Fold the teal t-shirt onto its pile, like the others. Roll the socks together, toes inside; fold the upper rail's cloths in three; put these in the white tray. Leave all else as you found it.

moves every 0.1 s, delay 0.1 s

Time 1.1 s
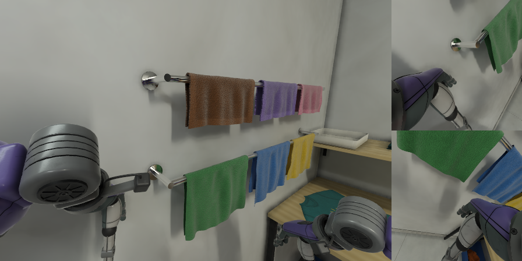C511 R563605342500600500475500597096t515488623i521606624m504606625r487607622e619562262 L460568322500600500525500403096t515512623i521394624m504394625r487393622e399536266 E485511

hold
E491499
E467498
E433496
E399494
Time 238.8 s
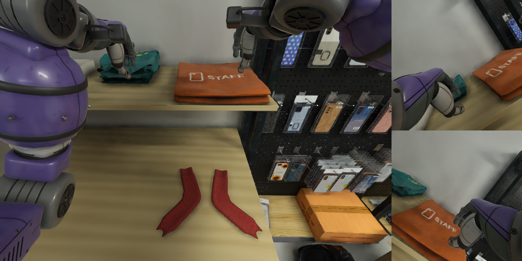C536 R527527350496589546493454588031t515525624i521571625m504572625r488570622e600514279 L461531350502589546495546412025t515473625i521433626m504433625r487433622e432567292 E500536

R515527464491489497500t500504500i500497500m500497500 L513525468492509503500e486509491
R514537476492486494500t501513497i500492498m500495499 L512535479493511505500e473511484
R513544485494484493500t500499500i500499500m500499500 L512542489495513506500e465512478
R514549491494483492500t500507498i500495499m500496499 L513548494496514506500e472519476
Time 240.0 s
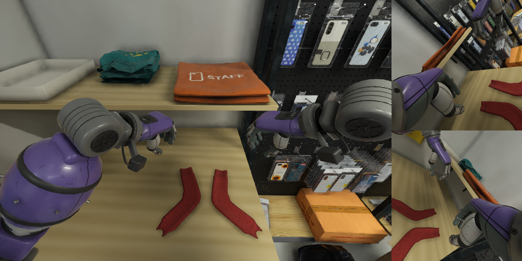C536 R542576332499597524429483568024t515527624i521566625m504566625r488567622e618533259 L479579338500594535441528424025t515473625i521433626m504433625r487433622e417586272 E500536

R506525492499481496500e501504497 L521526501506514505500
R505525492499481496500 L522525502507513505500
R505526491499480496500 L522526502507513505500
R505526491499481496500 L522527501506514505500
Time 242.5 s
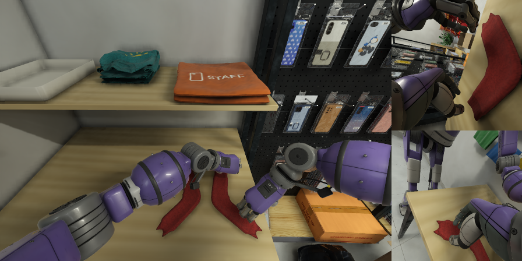C536 R545626317500599514411507454024t515527624i521566625m504566625r488567622e608549273 L529627362508577563401500512025t515473625i521433626m504433625r487433622e447581287 E500536

hold
R499500501 L499500500
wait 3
R500504501499498501500 L501504502
R499509502498496502500 L501509504500501501500
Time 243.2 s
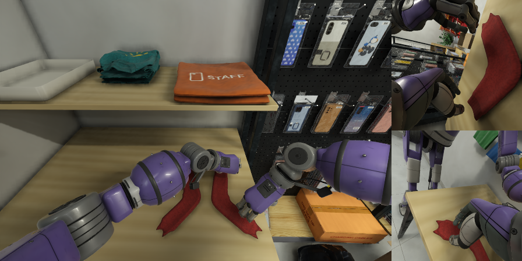C536 R544626317500599514411507454024t515527624i521566625m504566625r488567622e607549273 L528627362508577563401500512025t515473625i521433626m504433625r487433622e447581287 E500536

R498515504496494502500 L501515505500502501500
R498518506495493502500 L502518506500502501500
R498518505496494502500 L501518506500502500500
R499515503498497502500 L501514504
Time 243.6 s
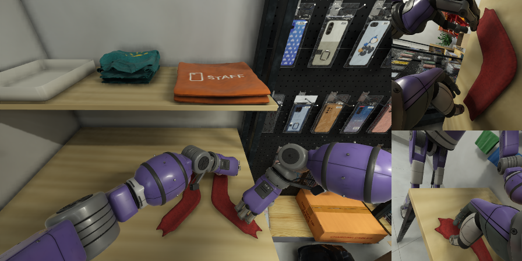C536 R544632319496600509415501447024t515527624i521566625m504566625r488567622e603554277 L529632364508577563401499514025t515473625i521433626m504433625r487433622e451581287 E500536

R499512501 L500511502
R500510500500499500500 L500510500
R500507500 L500507500
R500505500500500500500e498499502 L500505500
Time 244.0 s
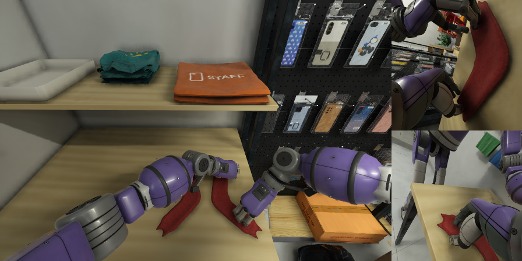C536 R543637319494600507417499444024t515527624i521566625m504566625r488567622e600557278 L529637365509577563401499515025t515473625i521433626m504433625r487433622e454582287 E500536

L499505500500500501500
Ri500502501 Li501499500
Rm500501500
hold
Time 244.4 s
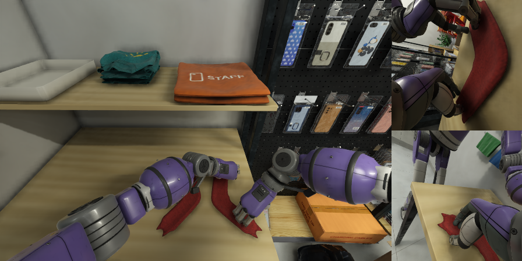C536 R543638320494600506417498444024t515527624i521565625m504566625r488567622e599557279 L530638365509577564401500515024t515473625i520434625m504433625r487433622e455582287 E500536

Rt500502500i500500501m500497500r500497500 Lt500496500i501501501m500503500r500503500
Rt500505500i500497501m500495500r500495500 Lt500494500i501503501m500505500r500505500
Ri500497500m500495500r500495500 Lt500494500i501504501m500505500r500505500
Rt500504500i500495500m500495500r500495500 L498505501t500494500i501506500m500506500r500505500
Rt500504500i500495500m500495500r500495500 Lt500495500i501507500m500505500r500505500
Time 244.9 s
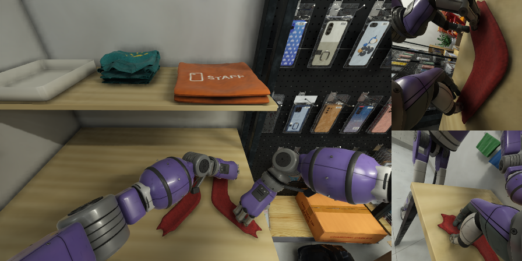C536 R543638320494600506417498444016t515531624i521563625m504562625r488562622e599557279 L530638365510577564401500515015t515467625i520436626m504438626r487438622e455582287 E500536

Rt500504500m500495500r500495500 Lt500495500i501508499m500506500r500505500
Rt500504500i500501500m500495500r500495500 Lt500495500i500509499m500506500r500505500
Rt500504500m500495500r500495500 Lt500494500i500509499m500506500r500505500
Rt500504500m500494500r500495500 Lt500494500i500509499m500506500r500506500
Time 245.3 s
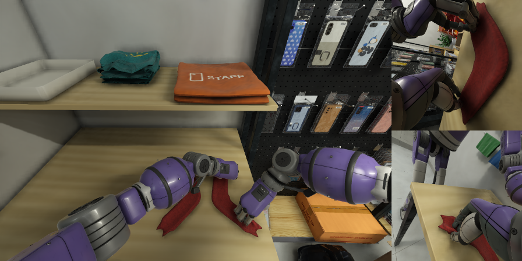C536 R543638320493600506417498444008t515535624i521560625m504557626r488557622e599557279 L530637365510577564401500515004t515462625i521441626m504445626r487443622e455582287 E500536

Rt500504500i500501500m500494499r500495500 Lt500494500i500509499m500506500r500506500
Rt500504500m500494499r500495500 Lt500495499i501510497m500505499r501506500
Rt500504500m500495499r500495500 Lt501491497i500510497r501505500
Rt500505500i500502501m500496500 Lt502476491i499517493m501508496
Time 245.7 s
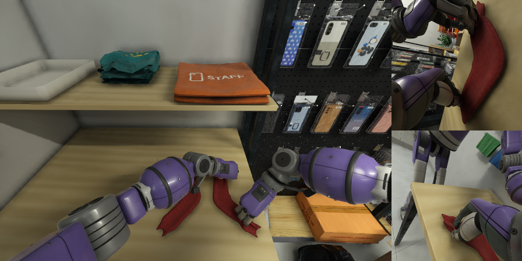C536 R543638320494600506417498444001t515539624i521561625m504550625r487551622e599557279 L530638365510577564401500515000t515459626i521446627m504451626r487450622e455582287 E500536

Rt500506500 Lt504464485i498521491m501510495
Rt500507499m500498499 Lt505462483i497523490m501510495
Rt500508498i500498500m501496498r500501500
Rt501519492i500491497m501492496
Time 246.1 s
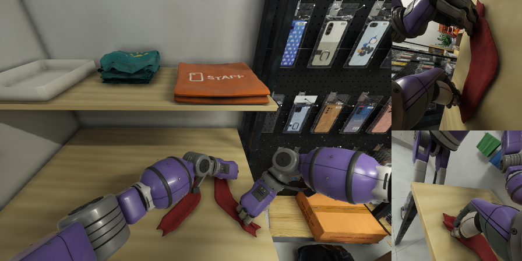C536 R543638320494600507417499444000t515541626i521561625m504550627r488547622e599557279 L530637365510577564401500515000t512455625i521448626m503453626r488453622e455582287 E500536

Rt503529485i500485494m501489494
Rt503530484i499485494m501488494
hold
hold
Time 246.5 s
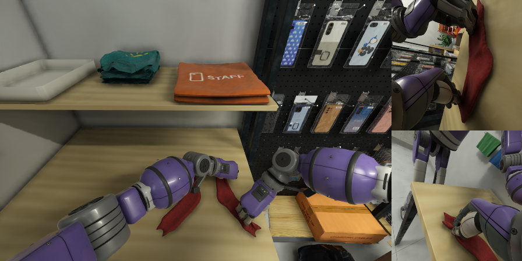C536 R543638320494600507417499444000t516545624i521559624m503547625r487548622e599557279 L530637365510577564401500515000t514453625i522450625m505452626r488453622e455582287 E500536

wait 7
Lt505468484
hold
hold
R499498500500502500500 L496501500
R497492500500504500500 L495495499499499500500
R494483501500506500500 L494485499500498499500
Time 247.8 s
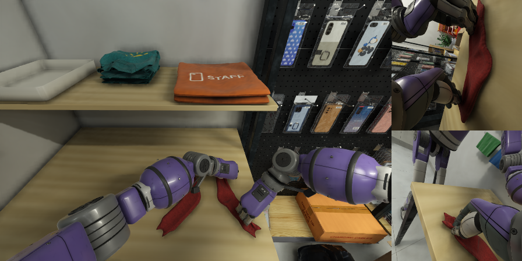C536 R543638319494600507417498445000t517545624i520559624m505547626r487548622e600557279 L530637365509577563401499515000t514453624i523450626m505452626r488453622e454582287 E500536

R491476500500507501500i500485494 L495476499500498498500t505471486i496518491m500510494
R488475499500508501500 L494474498500498499500t503479492i497514494m499508496
R486476499500509501500 L493475498500498498500t502485494i497511495m498506496
R483480499500510501500 L492480499501497498500
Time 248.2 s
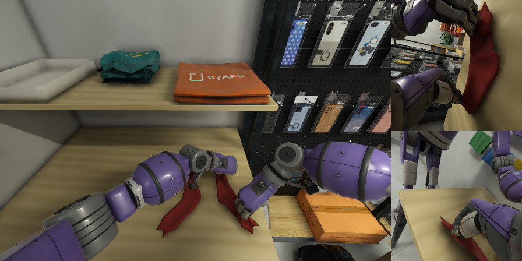C536 R539629319494600507411498454000t517545624i521559624m505547626r487548622e603553277 L527629364509577564401501512000t515453625i524450626m507451627r488453622e448581287 E500536

R480482499500512502500e504489499 L491484499501497497500t503483493i495511495m501507496
R477484498500512502500 L490486498502497497500t504480492i497514494m501508496
R476486497500512502500 L489488498502497497500t505477490i498516493m501510495
R475489497500512501500 L489490498502497497500t503506501i500499500m501499499r500496500
